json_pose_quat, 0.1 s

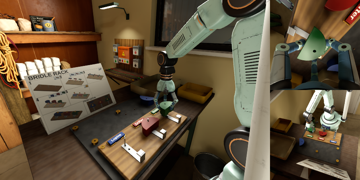R 346 -59 93, -8 1 -100, 97 22 -7, 54, tips 0 -37 146, 30 16 146, -31 15 146. Base. Camera -48 410 446, 75 -52 -41, -56 -83 0
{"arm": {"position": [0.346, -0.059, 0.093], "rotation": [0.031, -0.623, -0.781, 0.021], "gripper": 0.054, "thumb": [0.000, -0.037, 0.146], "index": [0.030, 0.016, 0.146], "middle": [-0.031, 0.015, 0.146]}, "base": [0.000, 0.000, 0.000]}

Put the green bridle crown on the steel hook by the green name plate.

{"arm": {"position": [0.346, -0.059, 0.075], "rotation": [0.032, -0.623, -0.781, 0.020], "gripper": 0.039, "thumb": [0.000, -0.022, 0.142], "index": [0.021, 0.006, 0.142], "middle": [-0.021, 0.004, 0.142]}}
